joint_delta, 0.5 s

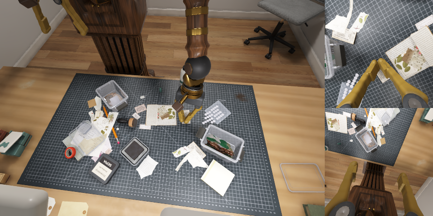R joints 120 6 82 82 120 90 -106, 429 34 286, 0 0 -100, 0 -100 0, 100. L joints 123 23 -8 87 15 -20 -51, 545 405 27, 28 -7 -96, -24 -97 0, 0. Torso joints 299. Camera 828 369 550, -52 -8 -85, -12 99 -3

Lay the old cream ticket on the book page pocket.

R500499500499500500500500 L488528523496468494444500
